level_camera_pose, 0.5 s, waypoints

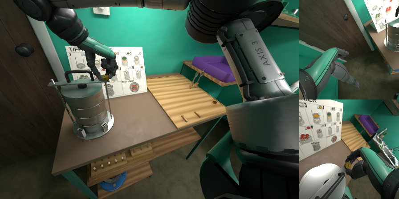R -147 196 362, 0 100 -1, 71 0 70, 17, tips 9 31 123, 24 61 125, 6 64 125, -10 43 56, -22 42 51. L -412 159 76, 0 100 0, 57 0 -82, 96, tips 15 12 123, 21 -106 124, 4 -106 125, -13 -107 122, -28 -104 102. Base. Head -35 29. Camera 441, 7 62 78, 99 -11 0
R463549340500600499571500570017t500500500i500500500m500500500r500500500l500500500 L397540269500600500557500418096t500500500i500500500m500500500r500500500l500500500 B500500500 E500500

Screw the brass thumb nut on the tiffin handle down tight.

R464549340500600499516501599022t500497500i501503500m500504500r500499500l501499501 E501500
